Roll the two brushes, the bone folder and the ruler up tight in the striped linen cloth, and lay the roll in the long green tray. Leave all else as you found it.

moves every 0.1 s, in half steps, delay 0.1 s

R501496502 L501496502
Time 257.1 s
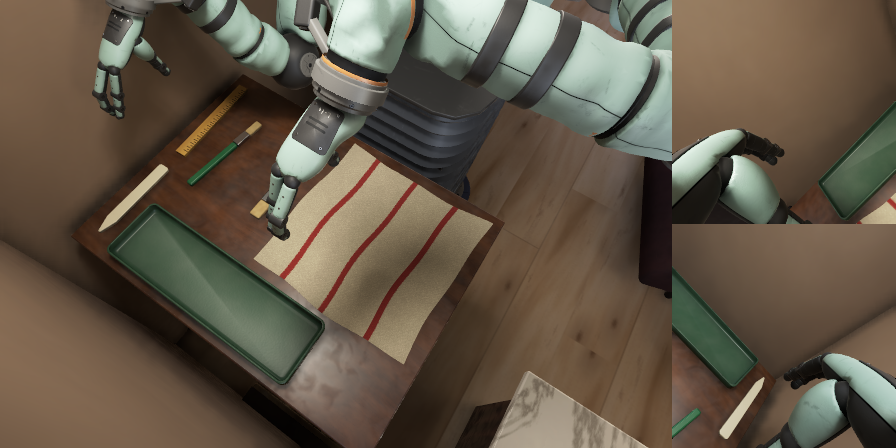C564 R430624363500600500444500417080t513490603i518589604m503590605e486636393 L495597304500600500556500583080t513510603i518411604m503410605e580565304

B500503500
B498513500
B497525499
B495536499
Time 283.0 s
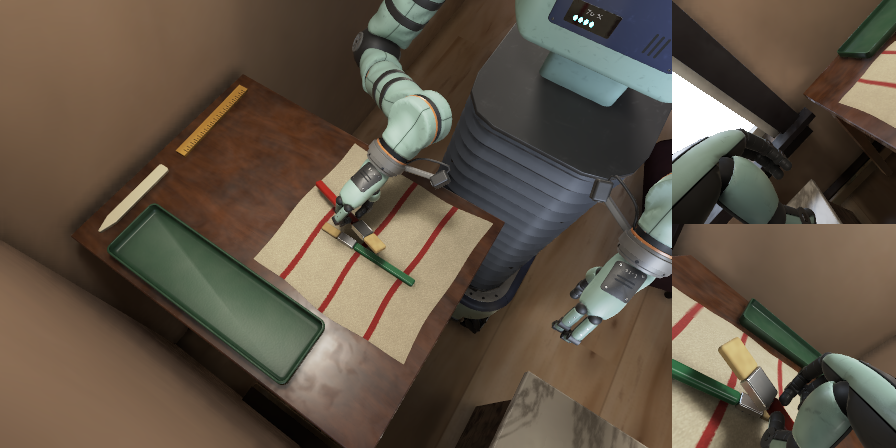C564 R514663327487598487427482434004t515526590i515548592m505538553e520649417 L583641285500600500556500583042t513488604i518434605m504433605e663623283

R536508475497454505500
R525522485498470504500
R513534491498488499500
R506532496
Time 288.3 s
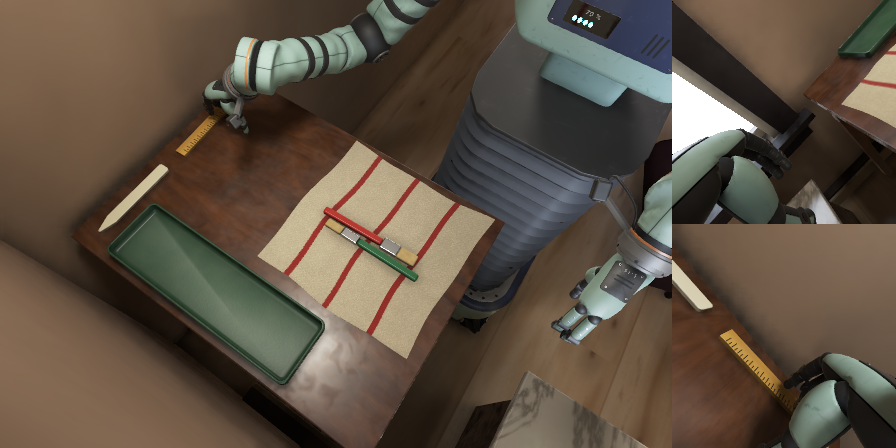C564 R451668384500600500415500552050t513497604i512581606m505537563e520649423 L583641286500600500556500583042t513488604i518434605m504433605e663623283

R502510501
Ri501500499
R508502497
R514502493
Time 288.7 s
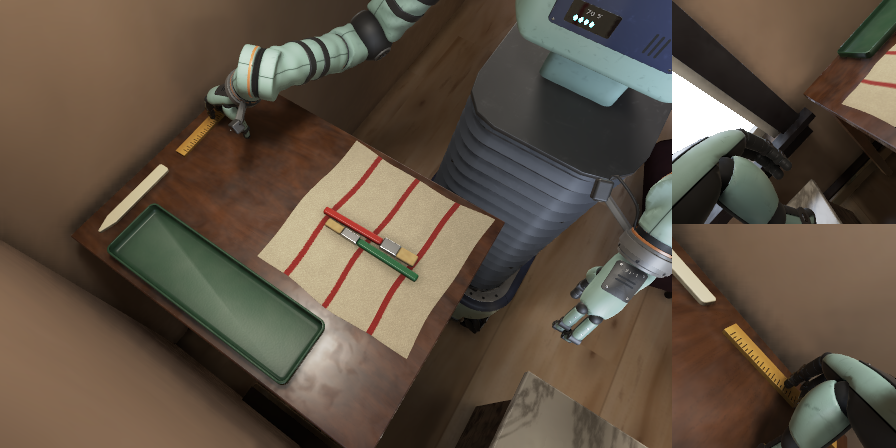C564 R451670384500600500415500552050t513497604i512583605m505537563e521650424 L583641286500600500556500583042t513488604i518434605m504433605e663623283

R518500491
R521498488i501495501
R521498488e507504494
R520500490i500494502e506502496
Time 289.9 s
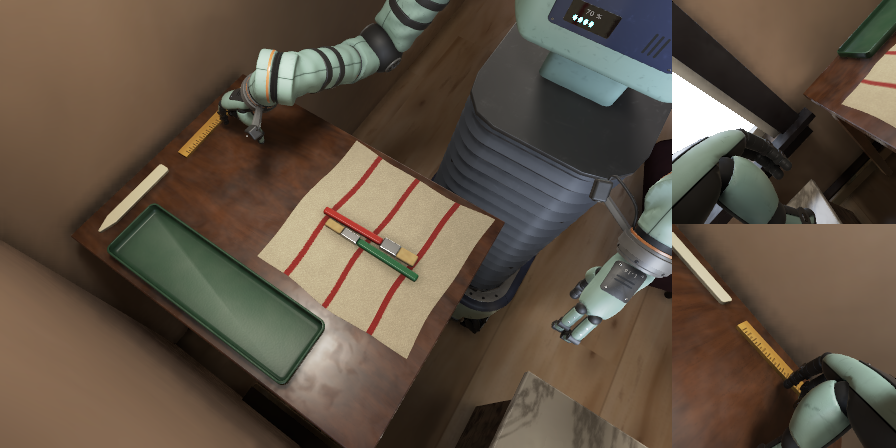C564 R459667380500600500415500552050t513497604i513581605m505537563e526652419 L583641286500600500556500583042t513488604i518434605m504433605e663623283

R496496503t500502499i500498498
R493494506t500506495i500491490
R489492508t500511488i500488487
R487492509t500511487i500490489
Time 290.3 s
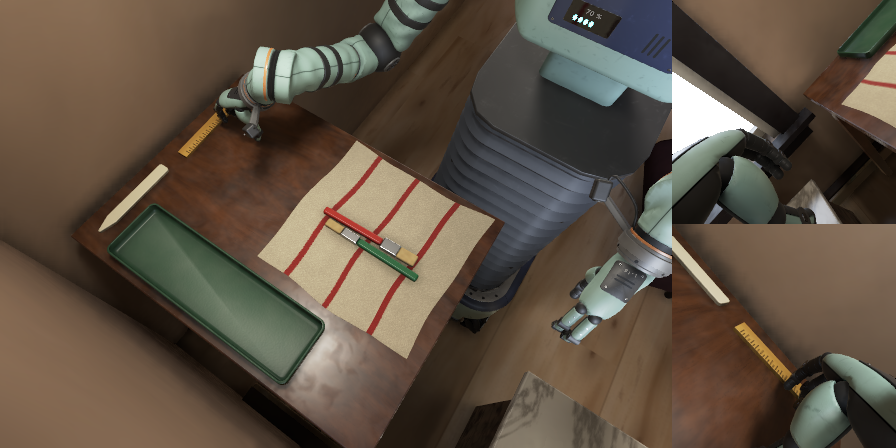C564 R457667380500600500415500552038t513504600i513572597m505537563e525652419 L583641286500600500556500583042t513488604i518434605m504433605e663623283

R486492511t500510491i500491495
R482492514t500509496i500497499
R482490514t500503499i501496500
R484490510i500499499
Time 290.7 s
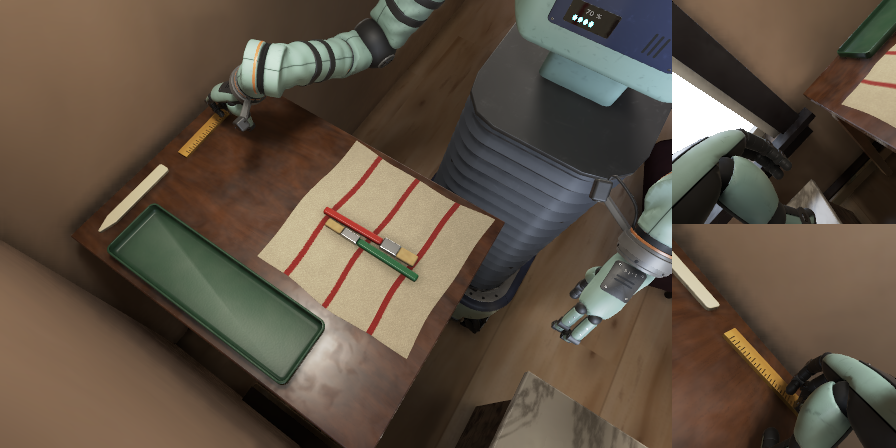C564 R453666383500600500415500552024t513514591i513565592m505537563e522650421 L583641286500600500556500583042t513488604i518434605m504433605e663623283

R487492509t500501499i500496499m500500499
R489492510t500501500i500499500m500499500
R492494507t500500499i500499500
R493494506t500503499i500497499m500500499e489492508
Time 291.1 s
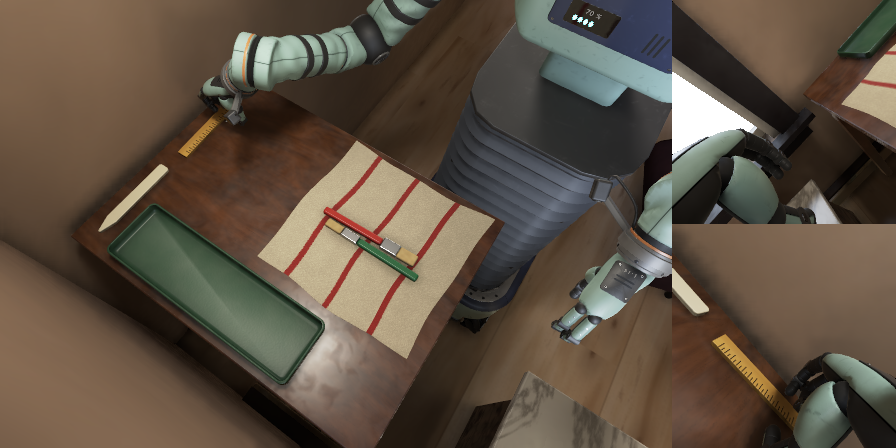C564 R450665385500600500415500552022t513515590i514562591m505536562e520649421 L583641286500600500556500583042t513488604i518434605m504433605e663623283

Rt500499500i500499500m499500500
Rt500502500i500498500m500500499
Ri500502501m500500501
hold
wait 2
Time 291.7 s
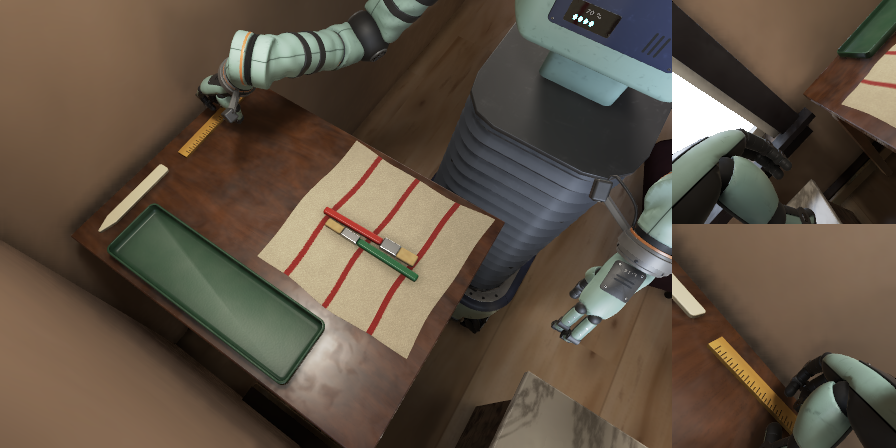C564 R450665385500600500415500552019t513517590i514562592m505537563e519648422 L583641286500600500556500583042t513488604i518434605m504433605e663623283

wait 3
R504496500t500494501i499505500
R505496498t500489504i499511504
R505496498t500485509i499515510
R505496498t500486512i500512512
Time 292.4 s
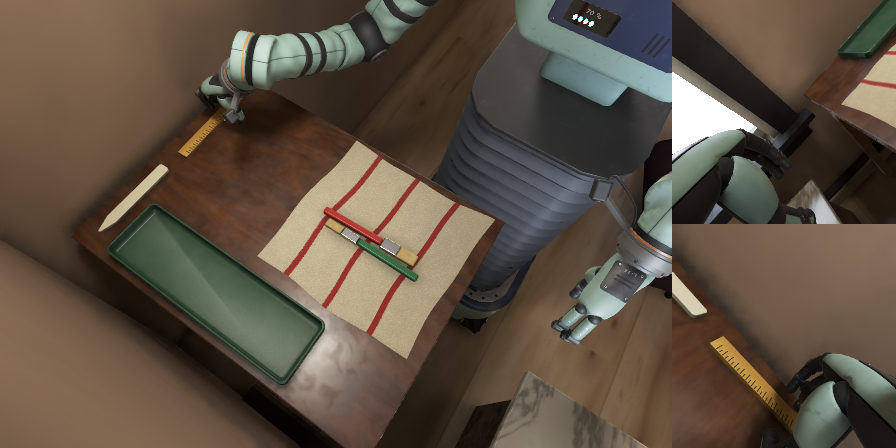C564 R450664385500600500415500552034t513508595i513573597m505537563e520649422 L583641286500600500556500583042t513488604i518434605m504433605e663623283

R505496498t500491510
R507498499t501495505i500503504
Rt500498502i500502501
R504496500
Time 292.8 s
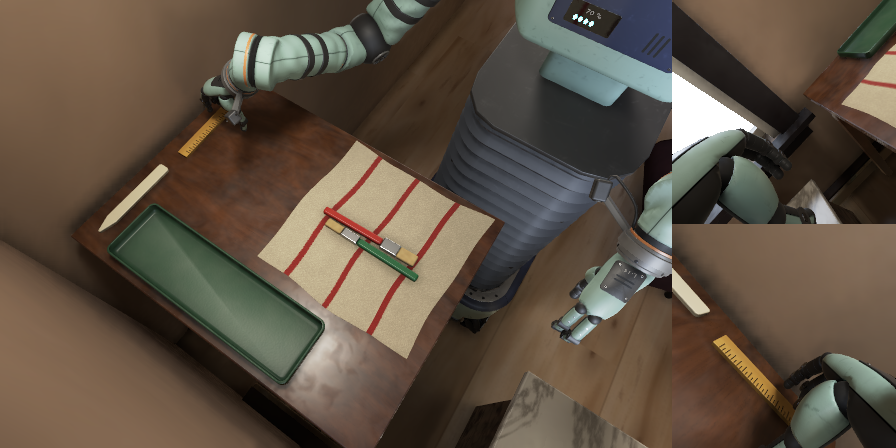C564 R451665384500600500415500552048t514498604i513581605m505537563e520649422 L583641286500600500556500583042t513488604i518434605m504433605e663623283

R505496498t499499500
R505496498
R505498498
R504498500
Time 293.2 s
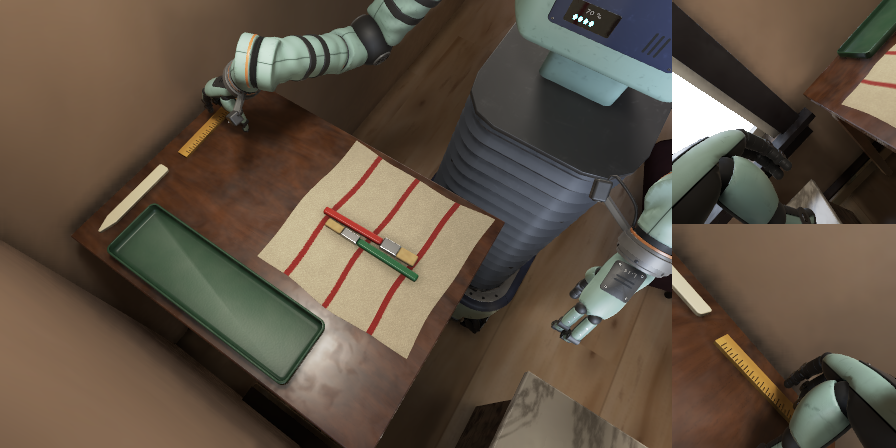C564 R452665384500600500415500552049t513497604i513582605m505537563e521649421 L583641286500600500556500583042t513488604i518434605m504433605e663623283

R504496500
R504496500
hold
hold
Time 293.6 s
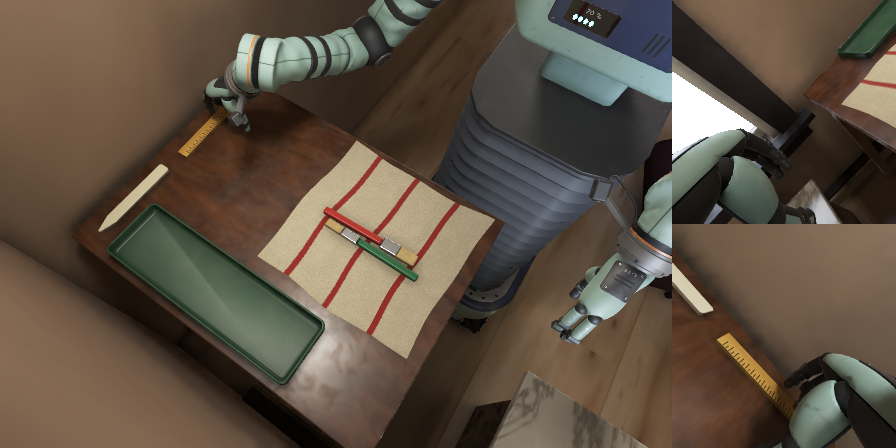C564 R453665383500600500415500552049t513497604i513582605m505537563e521650421 L583641286500600500556500583042t513488604i518434605m504433605e663623283

R502510501
R502522501
R501524503
R503520504
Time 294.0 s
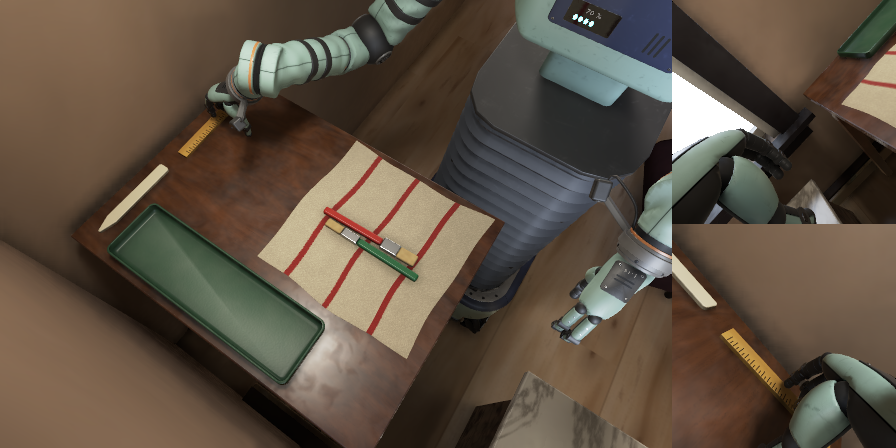C564 R453669383500600500415500552049t513497604i513582605m505537563e521650423 L583641286500600500556500583042t513488604i518434605m504433605e663623283

R504510502
R503502499
R509502495
R515500492i500498501
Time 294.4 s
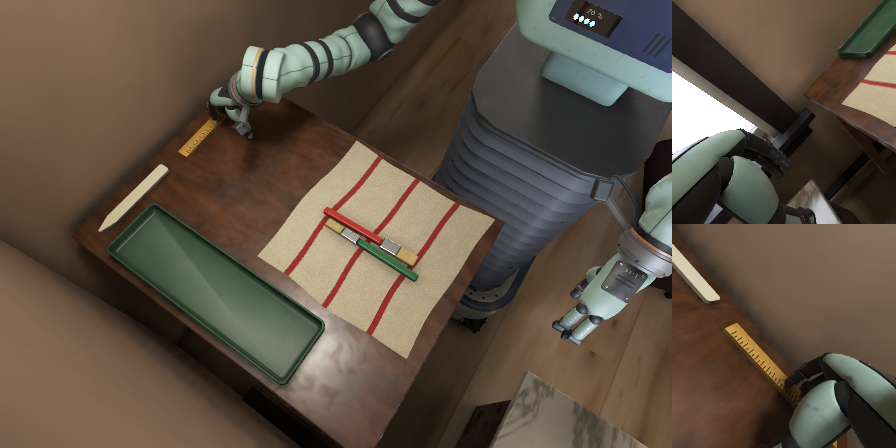C564 R453670383500600500415500552051t513497604i513584604m505537563e522650423 L583641286500600500556500583042t513488604i518434605m504433605e663623283

R520500490
R523498489i500494502e508506493
R523498489
R521498488i500494501
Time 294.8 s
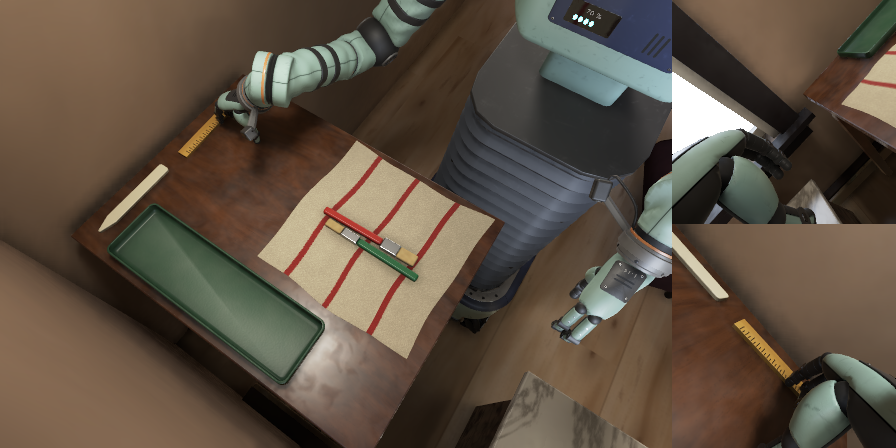C564 R458670380500600500415500552049t513497604i513581606m505537563e525652422 L583641286500600500556500583042t513488604i518434605m504433605e663623283

R512486493i500498500
R505476498i500501499
R504482502
Ri500502500
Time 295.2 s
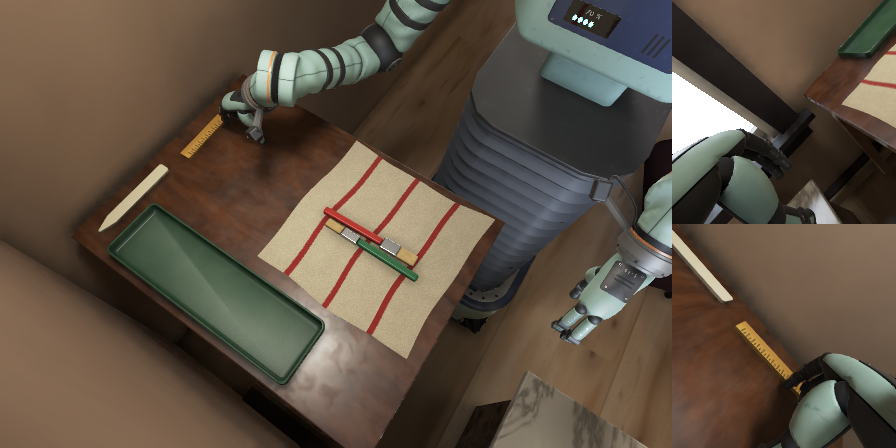C564 R459668379500600500415500552049t513497604i513580605m505537563e526652419 L583641285500600500556500583042t513488604i518434605m504433605e663623283

hold
hold
R496496503t500503498i500494494
R491494505t500508492i500489487
R489492508t500512486i500490486
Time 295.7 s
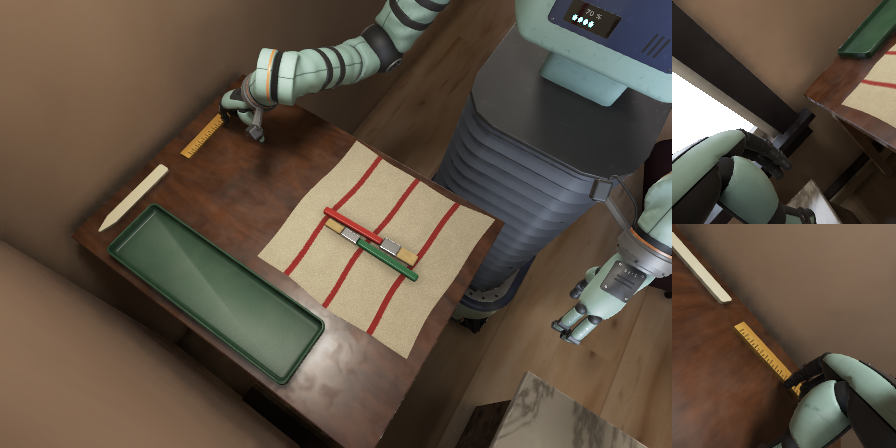C564 R459667380500600500415500552045t513499604i512577603m505537563e525652419 L583641286500600500556500583042t513488604i518434605m504433605e663623283

R487492509t500510488i501491491
R484492510t500510493i501492497
R483490512t500505498i500497500
R482490514t500505499i500497500
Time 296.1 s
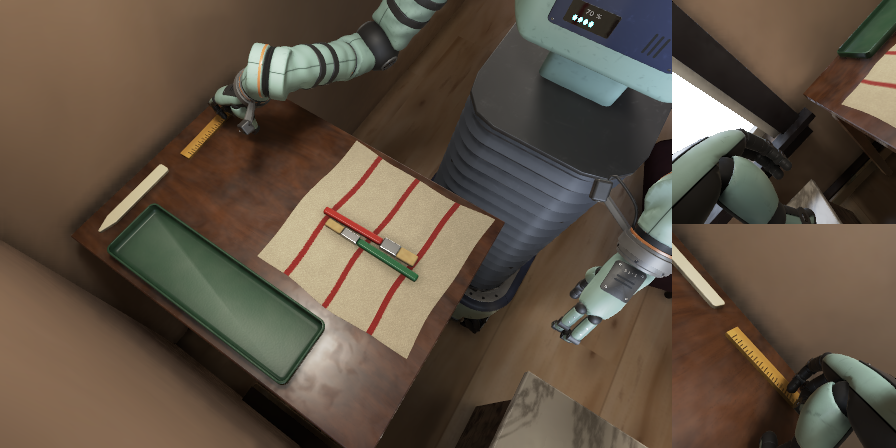C564 R455666382500600500415500552025t513512591i513564592m505537563e523651420 L583641286500600500556500583042t513488604i518434605m504433605e663623283

R483490512t500501499i500498499m500500499
R487492509i500498500m500500499e484490510
R489492508t500499500i500499500
R491494509t500502500i500497499m500500499
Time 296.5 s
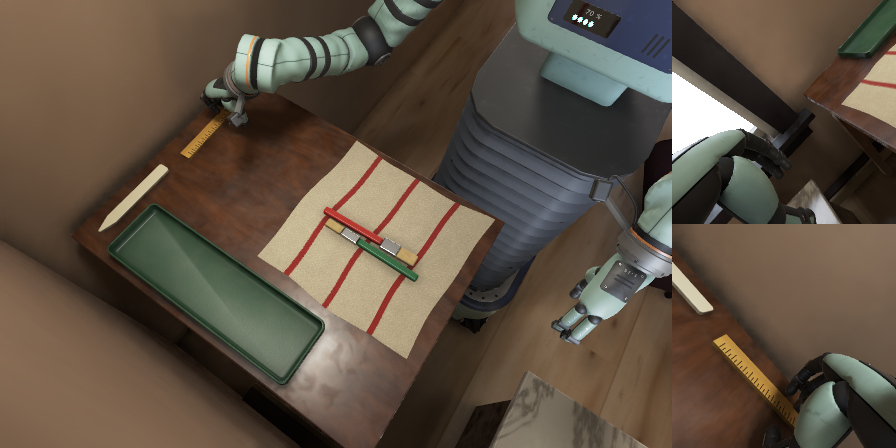C564 R451665384500600500415500552022t513514590i514563591m505537562e520649422 L583641286500600500556500583042t513488604i518434605m504433605e663623283

R495494506t500501501i500499500m500500501
R498494504t500502500i500498500m500500501
Rt501501500i500501500
Ri500501500
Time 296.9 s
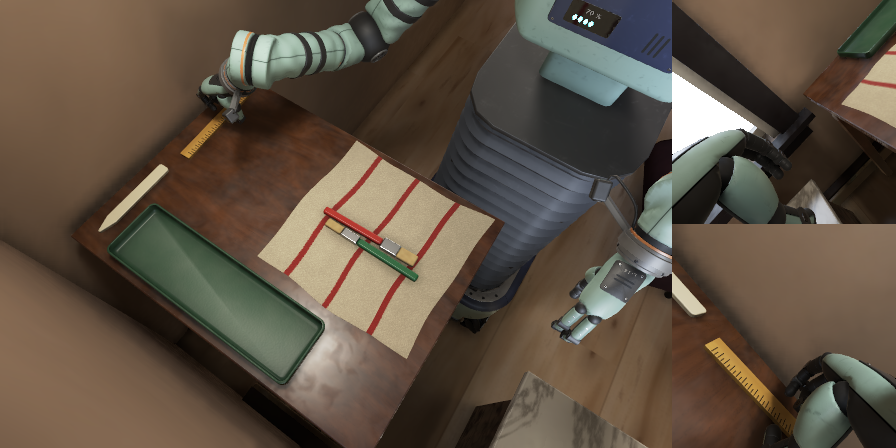C564 R450664385500600500415500552020t513516590i514561591m505537562e519649422 L583641286500600500556500583042t513488604i518434605m504433605e663623283

hold
R502500501
R500512500
R499526502
R501530503
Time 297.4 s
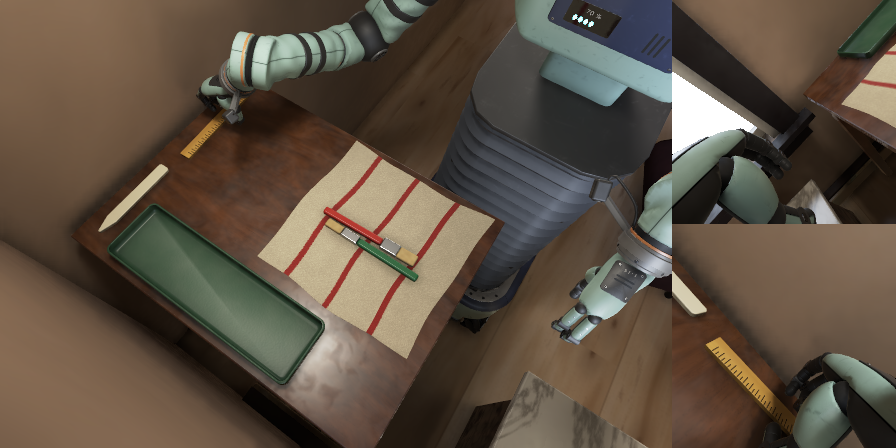C564 R450667385500600500415500552020t514517590i514562591m505537563e519648424 L583641286500600500556500583042t513488604i518434605m504433605e663623283

R501526503
R502522501
R502518501
R501508503
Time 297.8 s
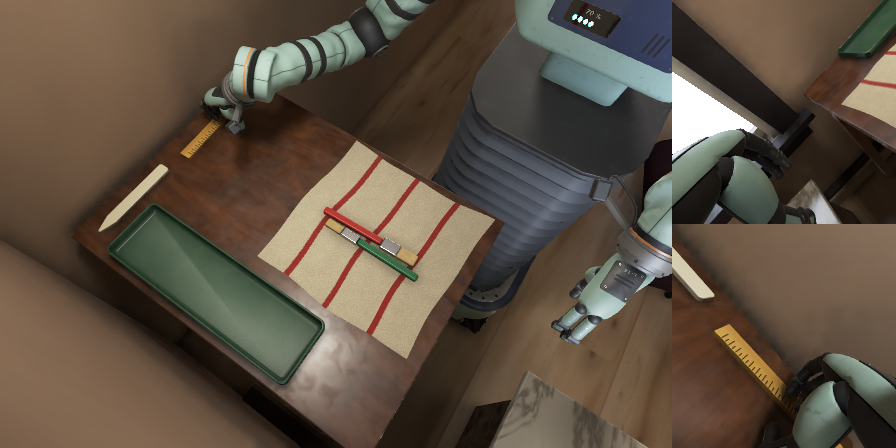C564 R450673385500600500415500552020t514517590i514561590m505537563e520648426 L583641286500600500556500583042t513488604i518434605m504433605e663623283

R503504499
R509502495
R517502492i500501502e505504498
R520502490
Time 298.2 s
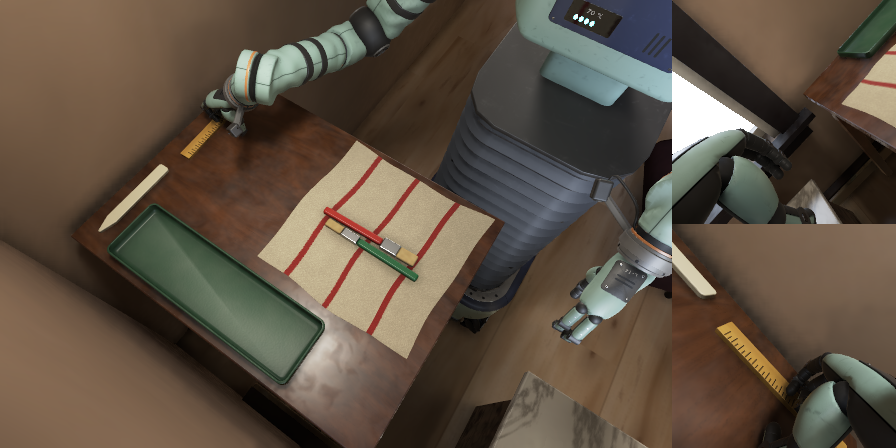C564 R451673385500600500415500552020t514517590i514562590m505537563e521649426 L583641286500600500556500583042t513488604i518434605m504433605e663623283

R523502489
R524504487
R520500490i499500502
R505478498i499500500
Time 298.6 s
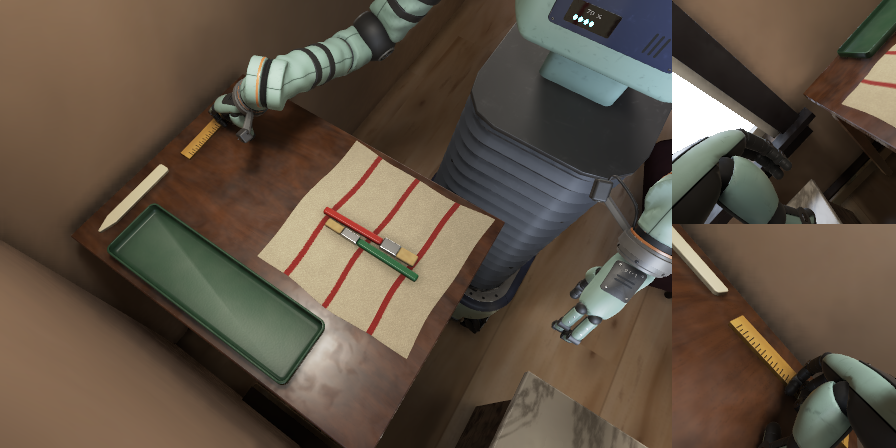C564 R455674382500600500415500552020t514517590i514563592m505537563e523651424 L583641285500600500556500583042t513488604i518434605m504433605e663623283

R489460508i500500499
R476464518
R470478521e473484510
R481488513
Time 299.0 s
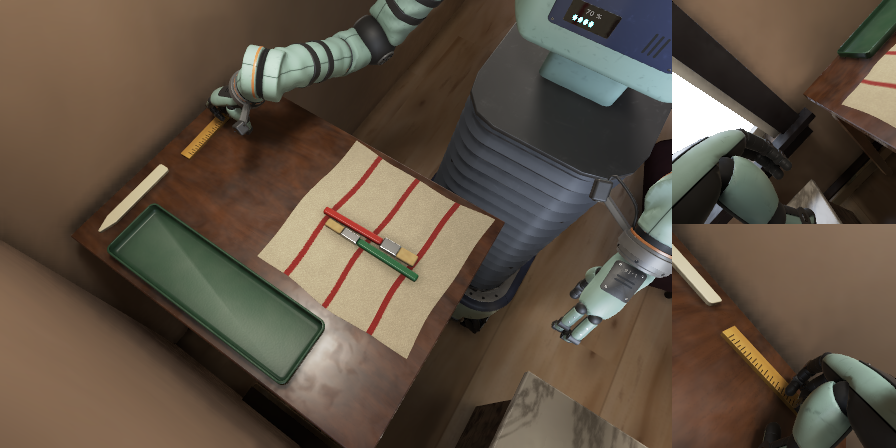C564 R452668384500600500415500552020t514517590i514563591m505537563e520649423 L583641286500600500556500583042t513488604i518434605m504433605e663623283

R495494506
hold
hold
Rt499497500i499503500
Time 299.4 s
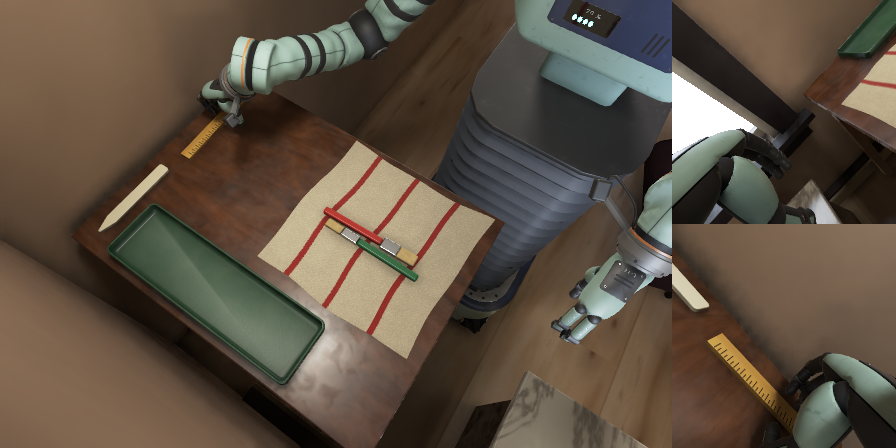C564 R450667385500600500415500552020t514517590i514563591m505537563e519648424 L583641286500600500556500583042t513488604i518434605m504433605e663623283

Rt499492501i499508501
Rt499487507i499513508
Rt500486512i500516514
Rt500488512i500509511
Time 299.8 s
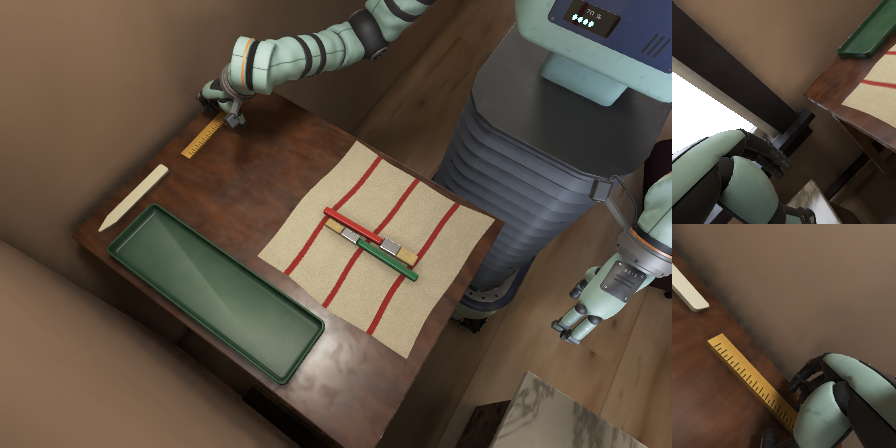C564 R450667385500600500415500552035t513507595i512573597m505537563e519648424 L583641286500600500556500583042t513488604i518434605m504433605e663623283

hold
Ri500500501
hold
R500498500
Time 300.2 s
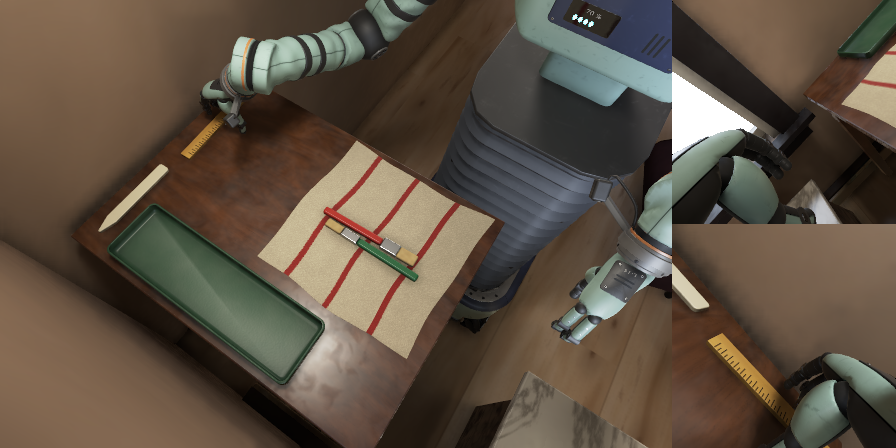C564 R450668385500600500415500552048t513498605i512581605m505537563e519648424 L583641286500600500556500583042t513488604i518434605m504433605e663623283

R499506502
R500512504
R500514504
R502512501
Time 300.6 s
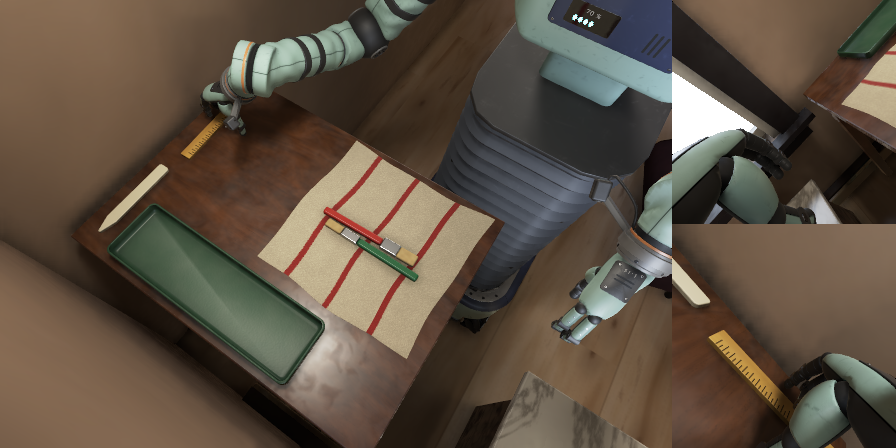C564 R449670386500600500415500552048t513498605i512581605m505537563e519648425 L583641286500600500556500583042t513488604i518434605m504433605e663623283

R509506495
R518498491
R521496488
R521496488
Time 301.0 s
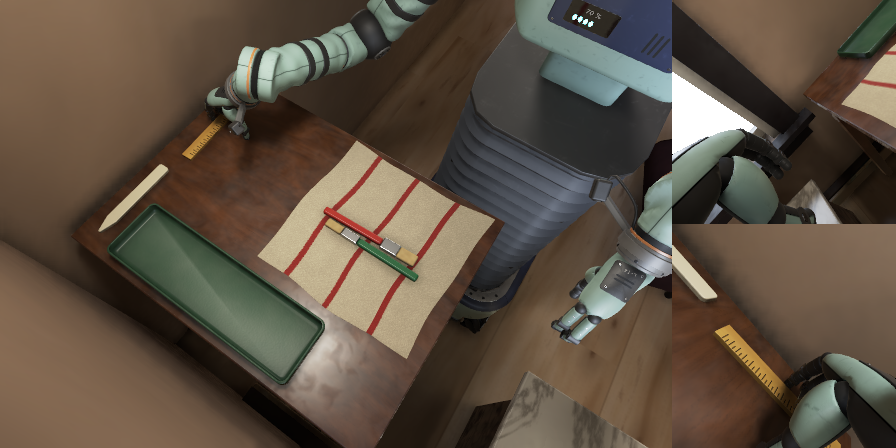C564 R452671384500600500415500552049t513498605i512582605m505537563e521650424 L583641286500600500556500583042t513488604i518434605m504433605e663623283

R521496488
R520498490
R513498495
hold
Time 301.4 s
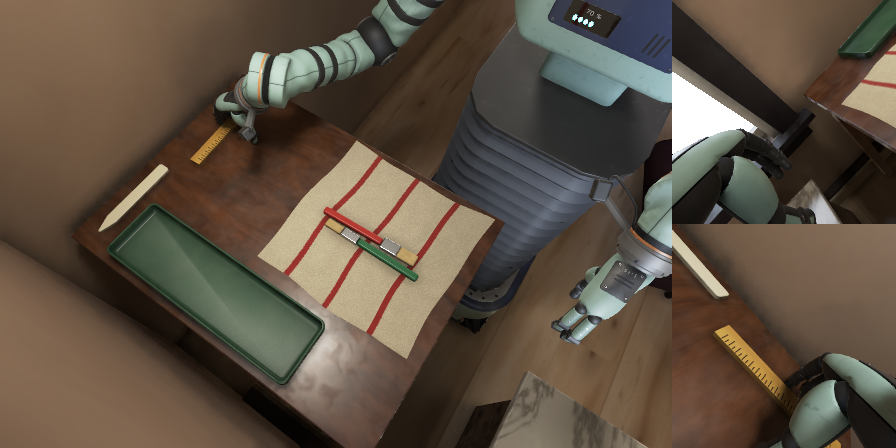C564 R456671381500600500415500552049t513498605i512582605m505537563e524651422 L583641286500600500556500583042t513488604i518434605m504433605e663623283

hold
R502496501
Rt499500499i500498498
R499498502t500505495i501492491
R496498503t500511488i500489486
R496496505t500511487i500490488
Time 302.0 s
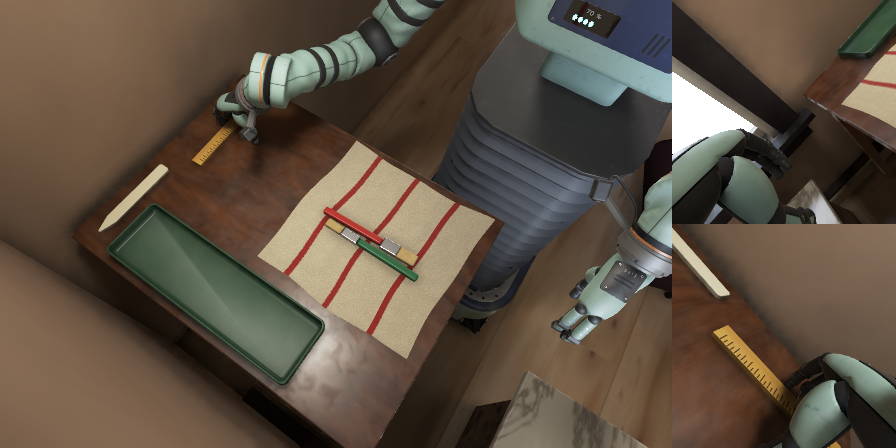C564 R456672382500600500415500552041t513501602i513575601m505537563e524651422 L583641286500600500556500583042t513488604i518434605m504433605e663623283

R495494506t500509490i500491494e489494506
R493494506t500508495i500497498
R492496507t500503498i501495500
R492496507i500499500
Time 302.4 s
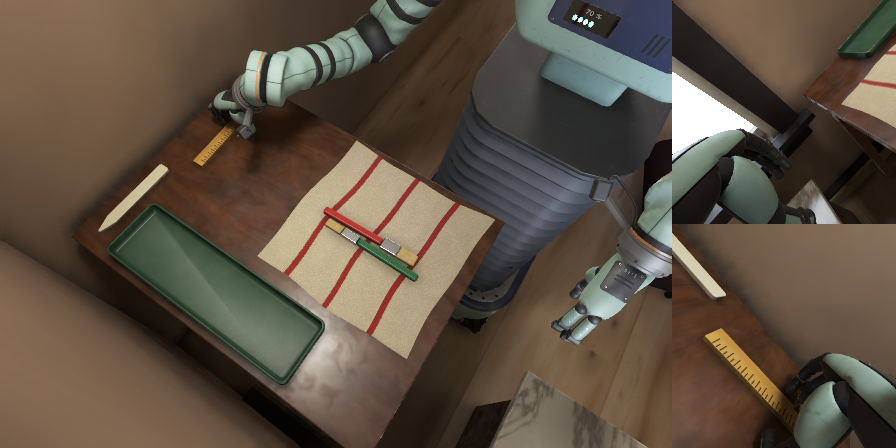C564 R454671383500600500415500552024t513514590i513565591m505537563e522650424 L583641286500600500556500583042t513488604i518434605m504433605e663623283

R492496507t500502500i500497500m500500499
R493496506t500501500m500500499
R493496506t500499500m499500500
R493494506t500502500i500496499m500500499
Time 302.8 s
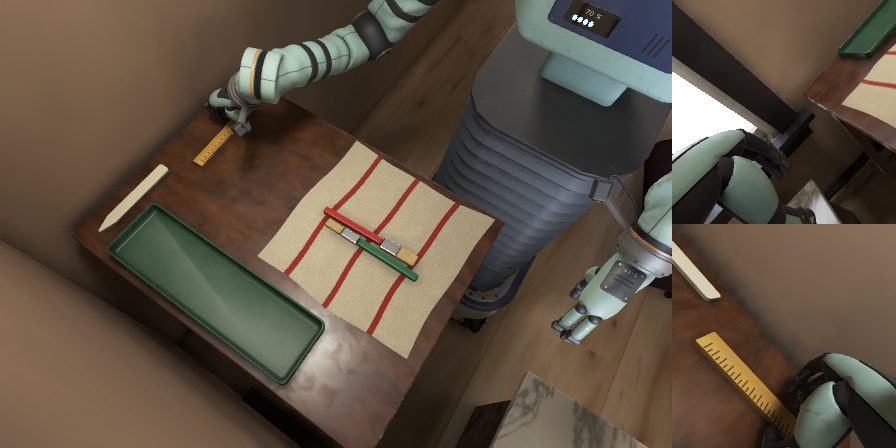C564 R452671384500600500415500552022t513515590i514562591m505537562e521649424 L583641286500600500556500583042t513488604i518434605m504433605e663623283

R496494505t500499500i500499500m500500501
R496496503t500502500i500498500m501500500
R496498503i500502500m500500501
R498504504i500502500
